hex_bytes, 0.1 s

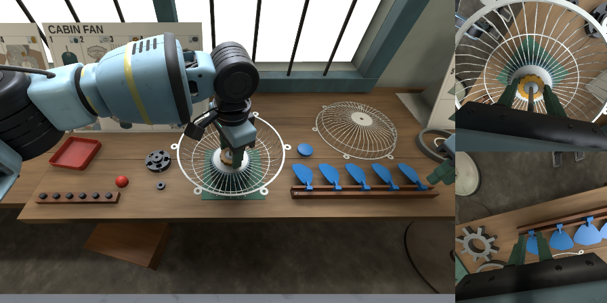R 478 399 235, 0 100 -5, -100 0 1, 22. L 7 384 292, 0 100 -1, -46 1 89, 49. Base. Head 0 52. Camera 1261, 0 79 62, 100 0 0

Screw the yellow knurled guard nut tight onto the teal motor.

800800800800800800CD38008008007FD803ADAA3B800800800800800
